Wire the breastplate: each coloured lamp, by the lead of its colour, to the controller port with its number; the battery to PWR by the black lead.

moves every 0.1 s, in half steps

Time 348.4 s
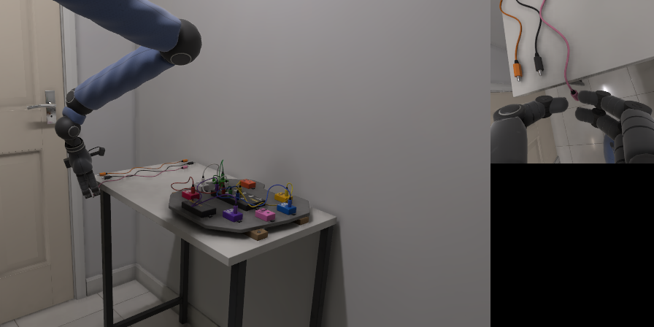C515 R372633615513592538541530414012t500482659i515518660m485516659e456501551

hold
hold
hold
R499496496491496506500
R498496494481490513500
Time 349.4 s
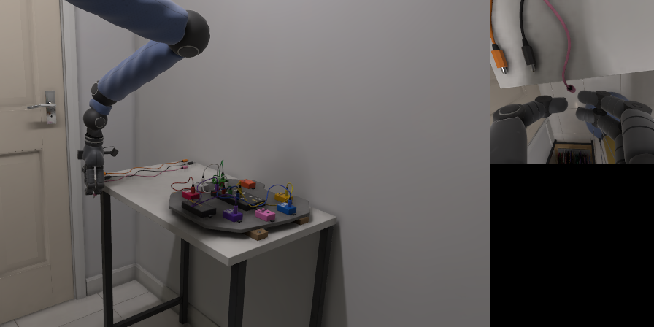C515 R372632611484599506552513415013t500481659i515518660m485517660e461495548

R499494498478488518500
R499496498488494509500
hold
hold
R498498499500500500500
R498498499
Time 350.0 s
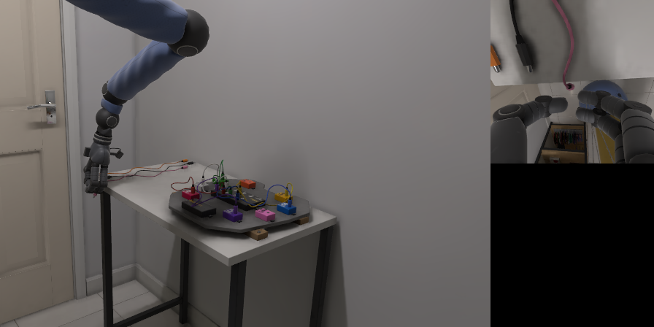C515 R372632611476597495555509417013t500481659i515518660m485517660e461495549

hold
hold
R499504504
R503510510501500498500
R504514514501500496500
R504514514
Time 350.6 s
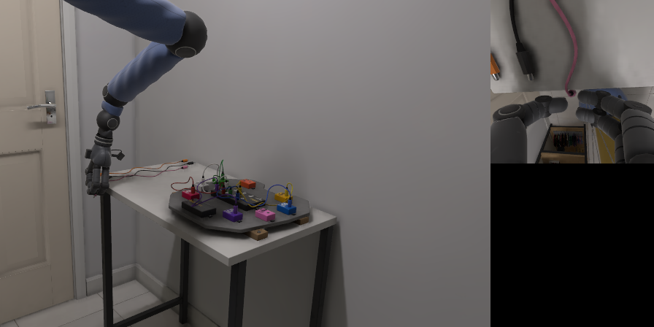C515 R373634613477597495555509417013t500481659i515518660m485517660e459495550

R501510510501500498500
R502506508
hold
hold
Rt500505500i500496500m500496500
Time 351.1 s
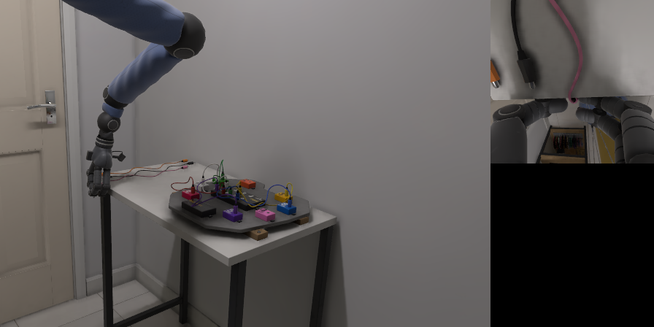C515 R373636615478597496555509417013t500481659i515518660m485517660e458496551

Ri500495500m500495500
Rt500505500m500495500
Rt500504500i500495500m500495500
Rt500499500i500501500m500495500
Rm500495500
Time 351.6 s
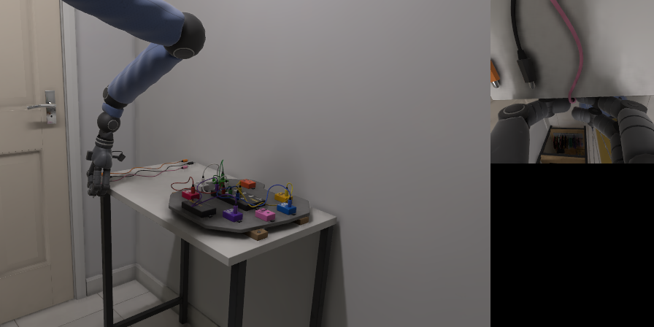C515 R373636615478597496555509417003t500486659i515514661m485510660e458496551

Rt500505496i500495497m500497498
Rt500511493i500490495m500494495
Rt500516490i500486493m500491493
Rt500514492
Ri500485493m500495498
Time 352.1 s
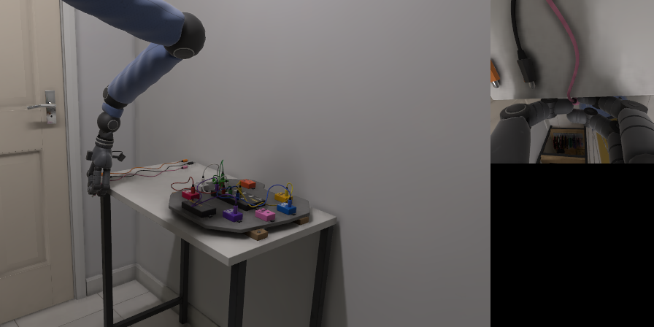C515 R373636615478597496555509417000t500491656i515515660m485502655e458496551

Rt500511494i500484492
Rm500496498
Ri500483491m500495498
hold
hold
hold
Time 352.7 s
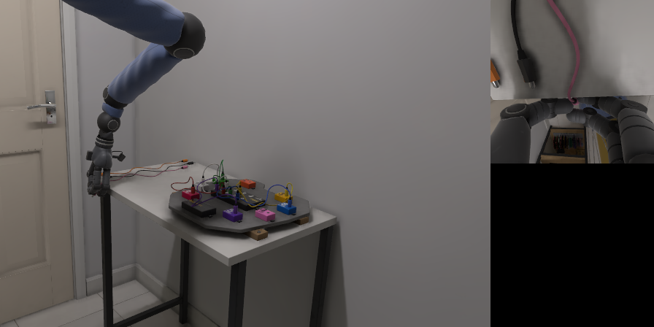C515 R373636615478597496555509417000t500490657i515514660m485501656e458496551

hold
hold
R497476497
R495450497
R493412498e521448501
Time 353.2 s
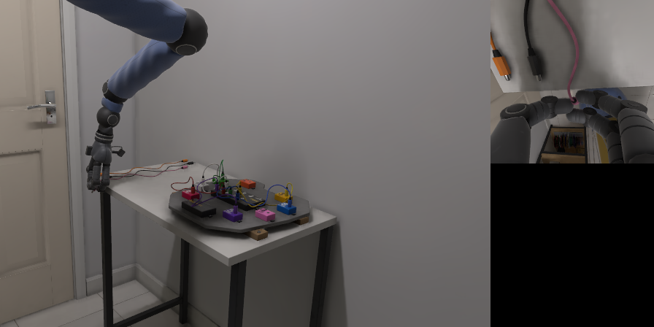C515 R373630614478597496555509417000t500490657i515514660m485501656e459494550

R491384496e525432500
R493366496e526426497
R493360496498502501500t500511494i500482490e526422495
R493360496496510501500e523424494
R493360498492522502500e522428490
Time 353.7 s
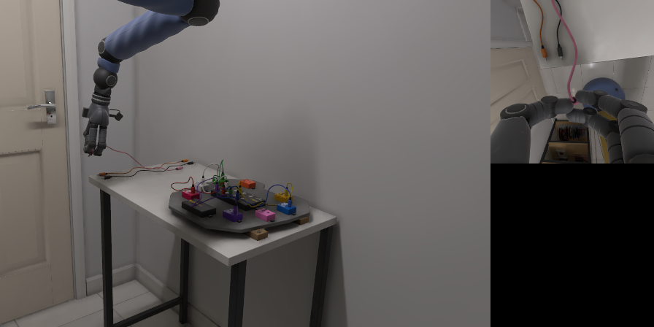C515 R372595613478597497551509414000t500490657i515514660m485501656e467474549

R492364492490532501500
R486366485488540501500
R481368476488546501500
R479372468486550502500e520444480
R476376463484552502500
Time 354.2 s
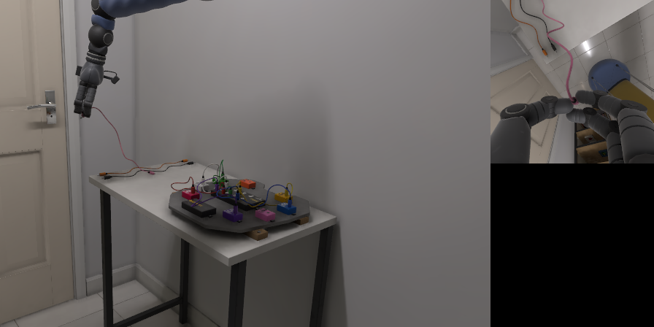C515 R369562608475597497514501401000t500490657i515514660m485501656e472459544

R477378460484554502500
R476382457484556502500
R477386452484556500500
R485392442482558501500e522448467
R497402433480560503500e529450451
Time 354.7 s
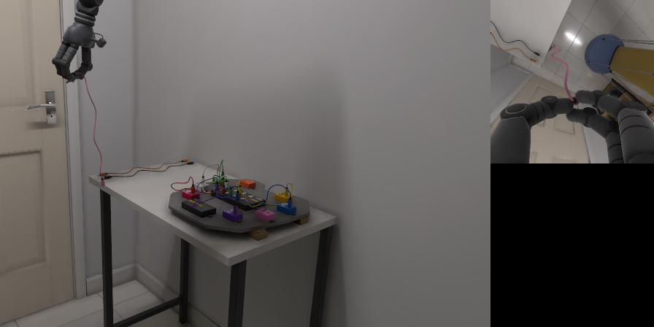C515 R365533595473596498464488408000t500490657i515514660m485501656e476446538

R522430420480562503500e545438420
R545462410480560503500e551428396
R563500409480562503500e559464379
R571528417478562504500t500511495i500482489e559514379
R576550426478562504500e553544381
